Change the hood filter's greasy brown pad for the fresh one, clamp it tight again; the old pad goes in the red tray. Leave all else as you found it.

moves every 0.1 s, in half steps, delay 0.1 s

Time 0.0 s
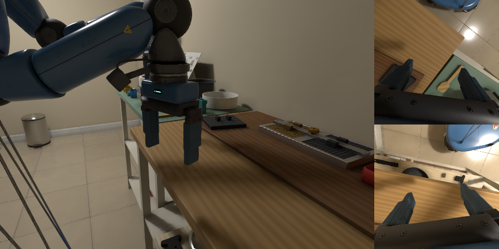C518 R495543343500600500426500568094e419508342 L477524445500600500426500568094e403488428

hold
B501496501
B503486505
B506474509
B509462513
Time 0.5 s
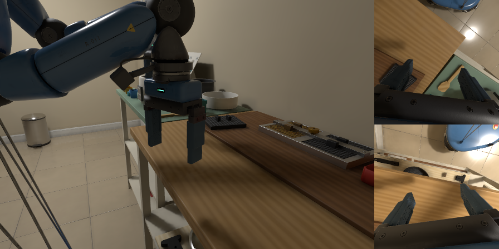C518 R497542342500600500426500567094e421508341 L479523445500600500426500567094e405488427

L511502494 B511453515
B512448517
B512448517
B511451517
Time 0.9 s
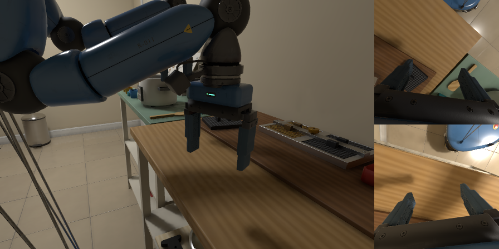C518 R519543337500600500422500563094e440508333 L495524439500600500422500563094e419488418

B510457515
B508467512
B505479507
B502492503
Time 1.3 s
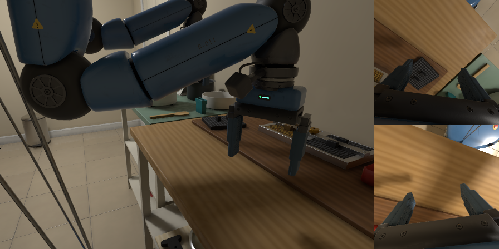C518 R536543334499600500420499560094e459508326 L508524435499600500420499560094e434488411

hold
hold
hold
hold
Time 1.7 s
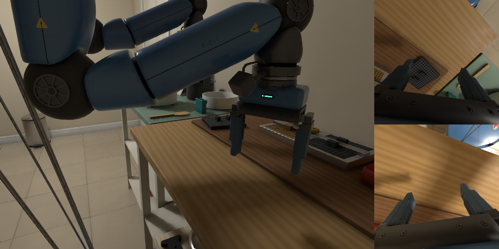C518 R536542335500600500420500560094e461508326 L507523435500600500420500560094e436488410

hold
hold
hold
hold
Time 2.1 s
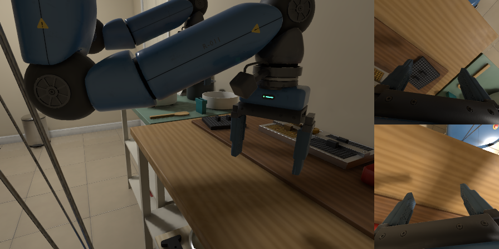C518 R536543335500600500420500560094e461508326 L508524435500600500420500560094e436488410

hold
R511492514500516496500 L480502503502500496500
R528486530502534492495 L462508505503498495500
R544480547505554491500 L439516510502498492500
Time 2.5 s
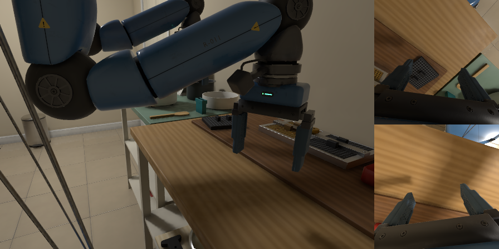C518 R538542337502600500425501566094e462508326 L505524436501600501420501559094e434489410

R554474561507570490491 L419520513504498488500
R560470568509576491500 L410520515505498491500
R559468570513580493496 L408520514504498496500
R560468571513582496500 L408522514504498497500
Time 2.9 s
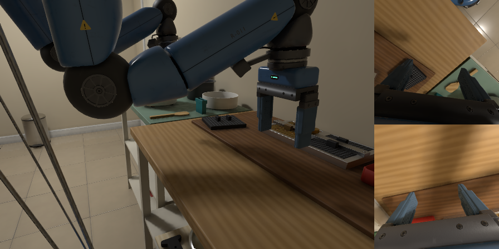C518 R550536351509600502469501595081e472508328 L488528438509600504419505558094e417500407

R561470569514580498496 L406522513503496499500
R561470569514580498500 L406522513
R561470569515582501496 L406522513501498503500
R559468570514580503500 L406520513500498504500
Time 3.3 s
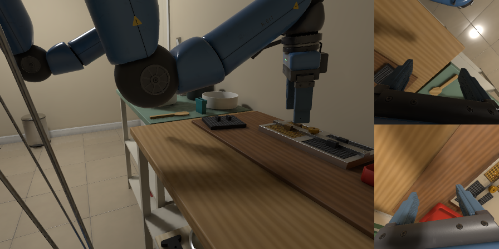C518 R564529366513599505531491595073e488506335 L467533441510599505418505557094e400506402

R559468570513580505496 L406520513499496506500
R557468569512580506500 L406522513499496506500
R557470569510580507496 L406522513496498507500
R557470569508582511500 L404522512496498507500
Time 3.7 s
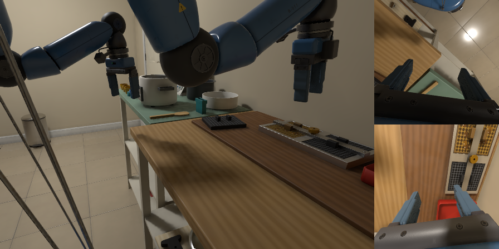C518 R577522382512599506580487558065e503499344 L445538444506600505416502555094e386508395

R558470567504582513496 L404520512496496507500
R556468567498580517500 L407520511495496509500
R554468566495580518497 L411520511495498506500
R554470566497580510500 L430516509
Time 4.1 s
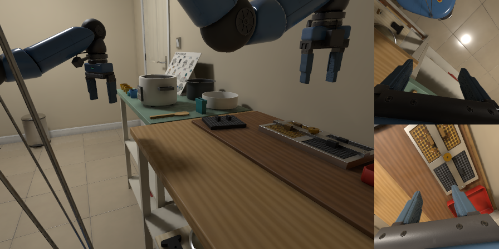C518 R590516397503600501600497500058e520485357 L424542447501600501415500553094e378508387

R553472563499576502500 L454510506499498502500
R543476549500560500500 L476504503
R528484532503540499500
R514492516501520498500
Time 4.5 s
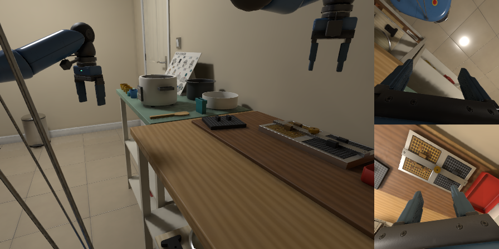C518 R599511409499600499589500454058e533466367 L416544448500600500415501552094e376508382

R504498504501506498497
R501500498501500498497
R499500497500500500497
hold
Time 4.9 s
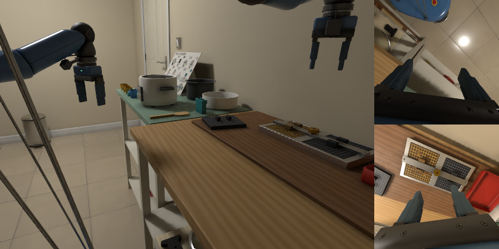C518 R601510411500600500585500447058e534464369 L416544448500600500415500552094e376508382

hold
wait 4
R501500498
hold
hold
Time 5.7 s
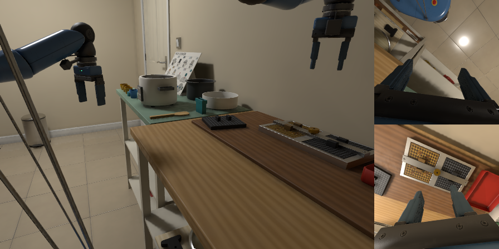C518 R601510411500600500584500446055e534463369 L416544448500600500415500552094e376508382

hold
R500502500 L500502500
R500510500e500512500 L500512500e500512500
R500524500e500528500 L500526500e500526500
R500536500e500538500 L498536499e500538500
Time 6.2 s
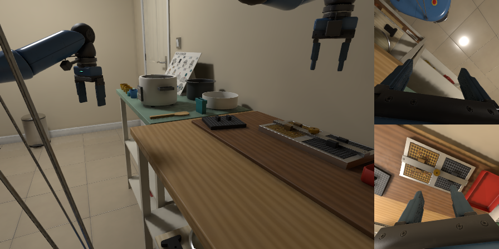C518 R601511411500600500584500446055e534464369 L416546448500600500415500552094e376509382

R500546500e498544499 L500544500e498540499
R500552500e498544499 L500550500e499540497
R500546500e498542499 L501546498e498540499
R500538500e500542500 L500540500e500540500
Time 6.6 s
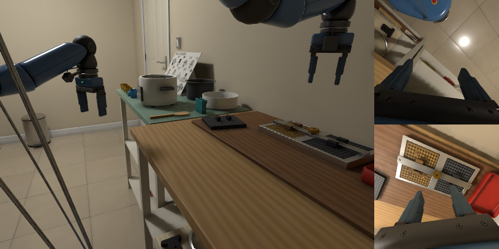C518 R601521411500600500584500446055e534473369 L416555448500600500415500552094e376518382

R500536500e500540500 L500538500e500540500
R500538500e500540500 L500538500e500540500
R500538500e500540500 L500538500e500540500
R500538500e500540500 L500538500e500540500
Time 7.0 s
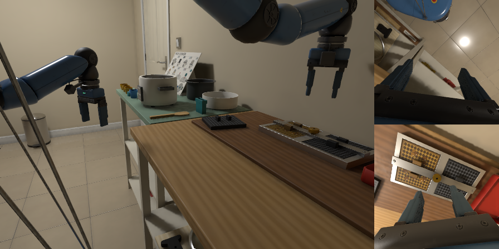C518 R601530411500600500584500446055e534482369 L416565448500600500415500552094e376527382

R500540500e500542500 L500540500e500540500
R500540500e500542500 L498540499e500542500
R500542500e500544500 L498542499e500542500
R500540500e500542500 L500542500e500542500
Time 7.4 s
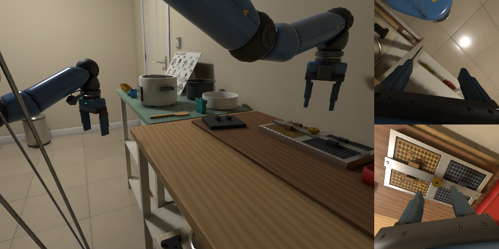C518 R601539411500600500584500446055e534492369 L416574448500600500415500552094e376536382

R500534500e500542500 L500536500e501542503
R500524500e500536500 L500524500e503538504
hold
hold
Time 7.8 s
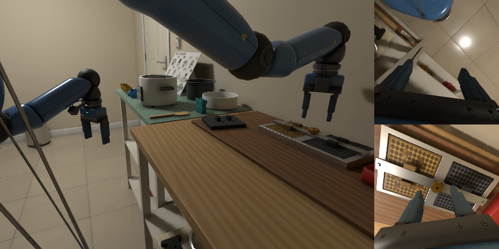C518 R601547411500600500584500446055e534500369 L416582448500600500415500552094e376545382

hold
hold
hold
R499522497
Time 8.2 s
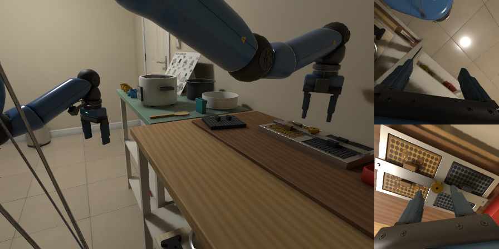C518 R601547411500600500584500446055e534501369 L416582448500600500415500552094e376545382

R498542495
R498548495
R498542499
R500526500
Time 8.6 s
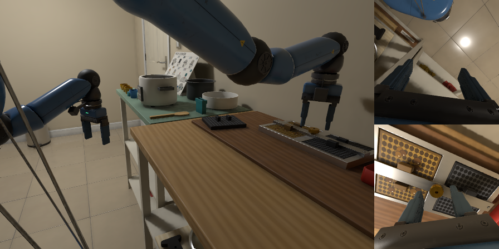C518 R601554410500600500584500446055e534503368 L416582448500600500415500552094e376546382

hold
hold
R498498499500500500463
hold
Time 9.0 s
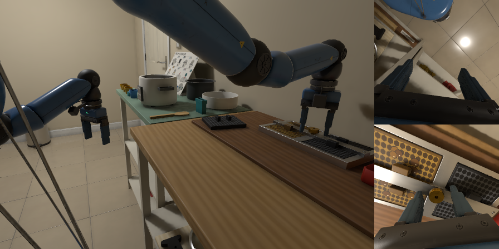C518 R601558410500600500584500446055e533503368 L416582448500600500415500552094e376545382

R500500500
hold
hold
hold
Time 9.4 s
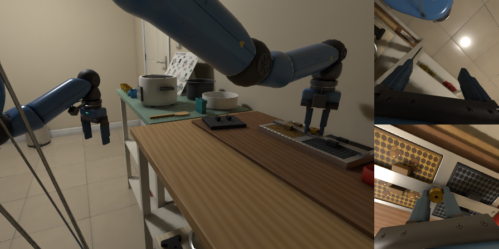C518 R601558410500600499584500446029e533503368 L416582448500600500415500552094e376546382

hold
hold
R500500500500466500500
R500500500500430500500
R499498502500408500500
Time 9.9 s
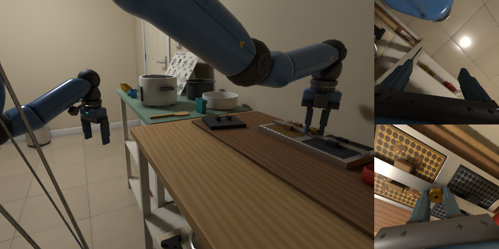C518 R601558410500600499593500463029e533503368 L416582448500600500415500552094e376545382

R499498502500398500500
R497498501500392500500
R497498501500392500500
R497498501500392500500
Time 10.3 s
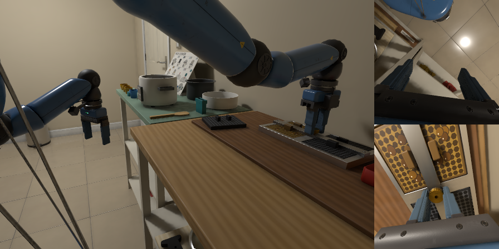C518 R601558410500600500592500539029e533503368 L416582448500600500415500552094e376546382

R496498500500390500500
R496498500500390500500
R496498500500392500500
R496498500500392500500 L498500499
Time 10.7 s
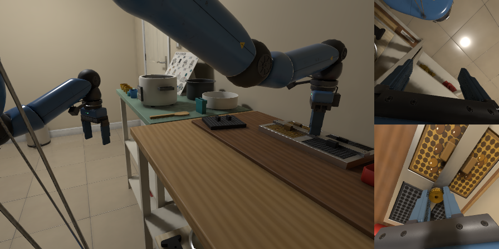C518 R602558410500600500533500594029e533503368 L416582448500600500415500552094e376546382

R496498500500392500500
R495498497499392502500
R495498497499392502500
R495498497500392500500
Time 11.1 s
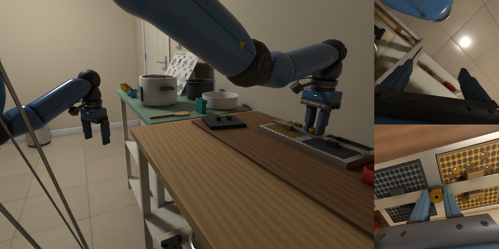C518 R601558410500600500452500588029e533503368 L416582448500600500415500552094e376545382

R495498497500392500500
R496498496497392501500
R496498496497392501500
R497498496498392499500
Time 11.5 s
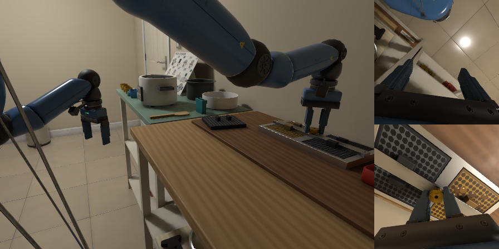C518 R601558411500600500403500524029e533503368 L416582448500600500415500552094e376545382

R497498496498392499500
R498498495498392499500
R498498495498392499500
R500498496498392499500
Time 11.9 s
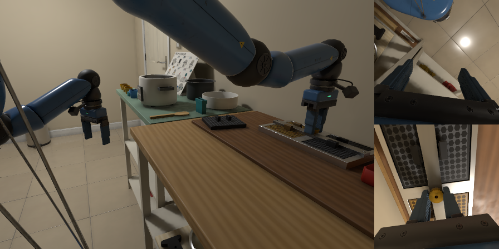C518 R601558410499600500417500445029e533503368 L416582448500600500415500552094e376545382

R500498496498392499500
R500498496501404498500
R502498496501420498510
R502500496500452500508
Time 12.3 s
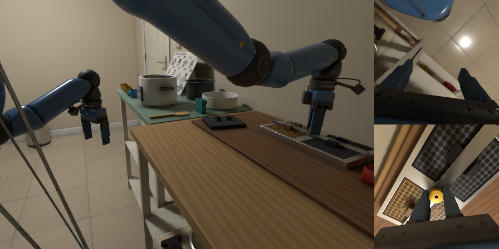C518 R601558410499600500478500402029e533503368 L416582448500600500415500552094e376546382

hold
hold
hold
hold
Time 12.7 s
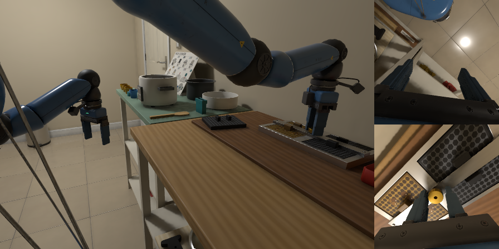C518 R601558410499600500492500400037e534503368 L416582448500600500415500552094e376545382

R499498502501506498500
R497498501501534498500
R498500499500566500500
R500500500499590502500
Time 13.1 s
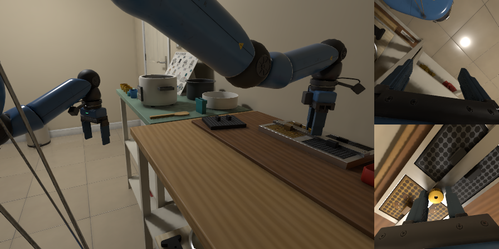C518 R601558410500600500474500404037e533504367 L416582448500600500415500552094e376545382

R500498500500604500500
R500500500500608500500
R500500500500608500500
R500498500500608500500
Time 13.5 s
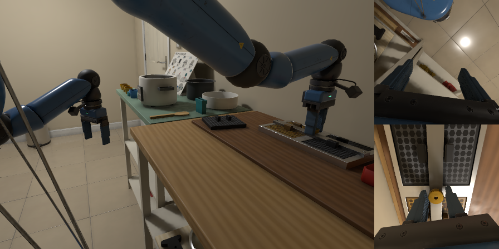C518 R601558410500600500413500451037e533503368 L416582448500600500415500552094e376546382

R498500499500608500500
R498500499500608500500
R500500500500608500500
R500498500502608501500
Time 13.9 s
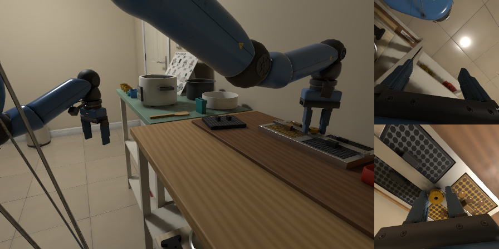C518 R601558410500600500405500531037e533504368 L416582448500600500415500552094e376545382

R500498500502608501500
R501500498500608500500
R500500500500608500500
R500500500500608500500
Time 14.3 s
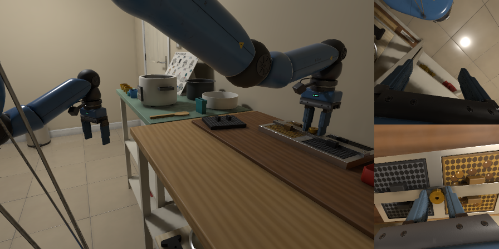C518 R601558410500600500459500591037e533503368 L416582448500600500415500552094e376545382

R500498500500608500500
R500498500500608500500
R498500499500608500500
R498500499500608500500
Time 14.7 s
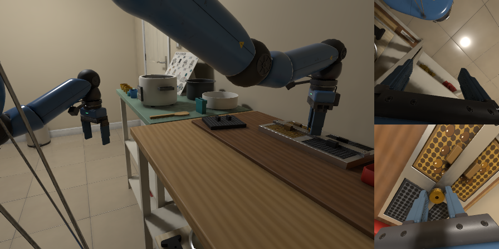C518 R601557410500600500540500592037e533503368 L416582448500600500415500552094e376545382

R500498500502608501500
R500498500502608501500
R500500500500608500500
R500500500500608500500
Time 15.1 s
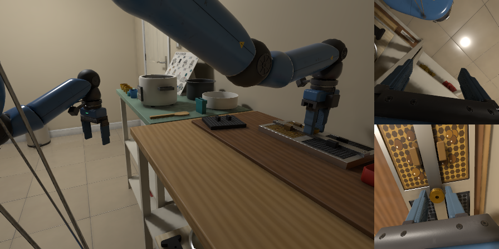C518 R601557410500600500595500532037e533503368 L416582448500600500415500552094e376545382

R500500500500606500500
R500500500500596500500
R500498500500580500481
R500498500500546500500
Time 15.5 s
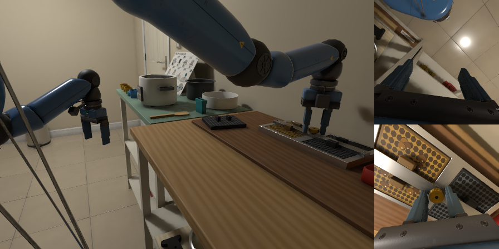C518 R601558410500600500591500458037e533503368 L416582448500600500415500552094e376545382

R500500500500516500500
hold
hold
hold
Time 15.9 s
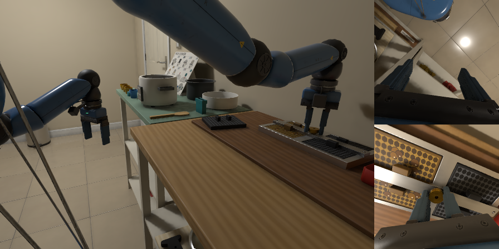C518 R601558410500600500584500446029e533503368 L416582448500600500415500552094e376545382

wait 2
R498498499500464500500
R498498499500428500500
R498498499500408500500
R498498499500398500500
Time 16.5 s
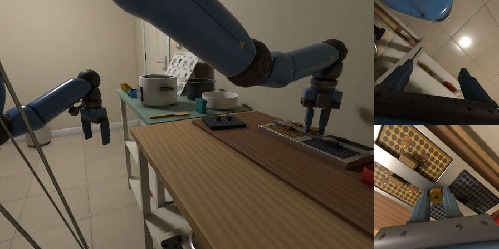C518 R601558410500600500598500479029e533503368 L416582448500600500415500552094e376546382

R498498499500394500500
R498498499500392500500
R498498499501392498500
R498498499501392498500
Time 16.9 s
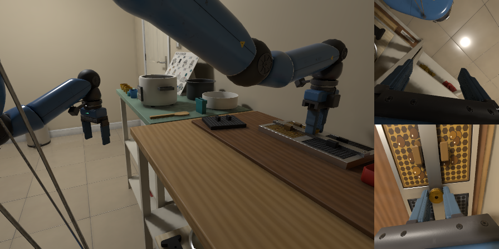C518 R601558410500600500582500557029e534503368 L416582448500600500415500552094e376545382

R498498499500390500500
R498498499500390500500
R498498499500392500500
R496498498500392500500
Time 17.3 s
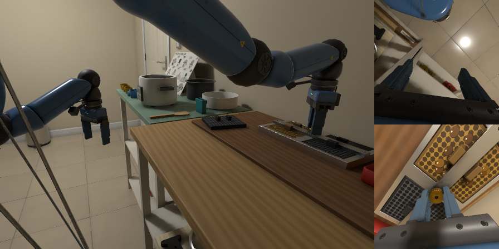C518 R601557410500600500513500599029e534503368 L416582448500600500415500552094e376545382

R496498498500392500500
R496498498500392500500
R496498498500392500500
R496498498500392500500
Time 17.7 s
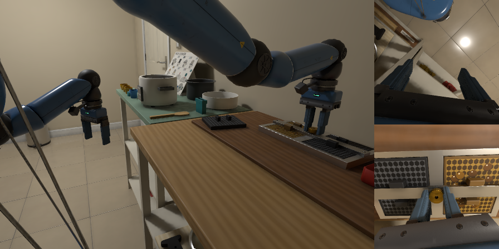C518 R601557410500600500436500576029e533503368 L416582448500600500415500552094e376545382

R497498496500392500500
R497498496500390500500
R497498496500392500500
R499498497500392500500
